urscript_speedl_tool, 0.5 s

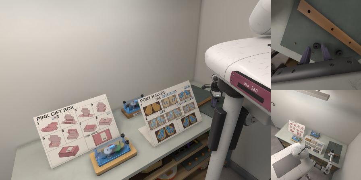R 545 690 984, 0 100 0, 19 0 98, 35. Base. Camera 730, -4 46 89, 100 9 0

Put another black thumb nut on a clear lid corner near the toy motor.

speedl(in_tool([0.001, 0.001, 0.028, 0.00, 0.00, 0.00]), a=5)
rq_move(255)
set_base([0.000, 0.000, 0.000])
